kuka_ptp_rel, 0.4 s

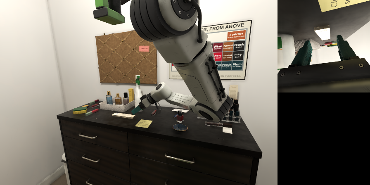R joints 35 43 -85 81 -93 54 119, 779 309 56, 0 79 -62, -100 0 0, 63. Torso joints 563. Base. Camera 16 -87 361, 88 43 -22, 43 -90 -5

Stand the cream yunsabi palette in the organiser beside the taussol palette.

PTP_REL {A1 -6.48, A2 -1.58, A3 1.40, A4 -6.92, A5 0.77, A6 -3.62, A7 -3.38}
GRIP(56.4)
